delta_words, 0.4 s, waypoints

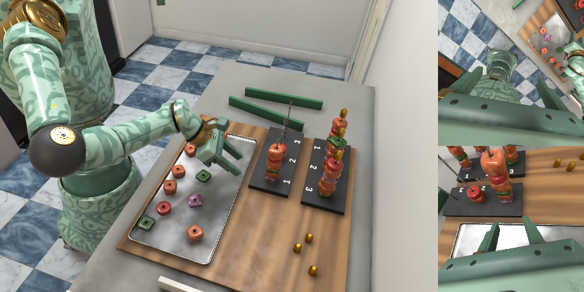R 47 638 602, 70 71 -7, -11 2 -99, 48. L -157 302 904, 0 100 0, 17 0 -98, 110. Base. Camera 1539, 0 69 72, 100 0 0

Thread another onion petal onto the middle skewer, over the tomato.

R left 111 down 11 near 83 ccw 14 L right 0 B500500500
